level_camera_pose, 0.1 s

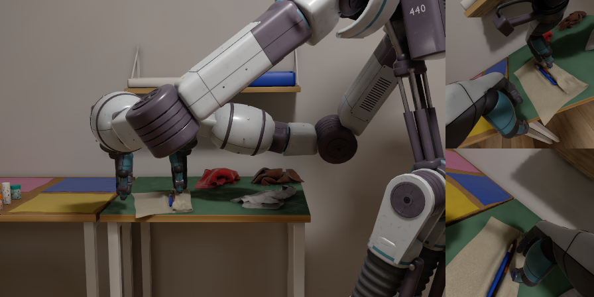R -139 392 1956, 0 100 1, -9 -1 100, 41, tips 21 27 153, 30 88 155, 6 88 154. L -285 375 1802, 0 100 1, 9 1 -100, 45, tips 22 -26 153, 30 -90 155, 6 -91 155. Base. Camera 1202, 0 14 99, 100 1 0
R465598739500600501491499600041t500500500i500500500m500500500 L429594701500600501509501400045t500500500i500500500m500500500 B500500500

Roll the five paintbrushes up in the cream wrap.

R465599739500600500491500600041t499499500i500500499 L429593701500600501509501400045
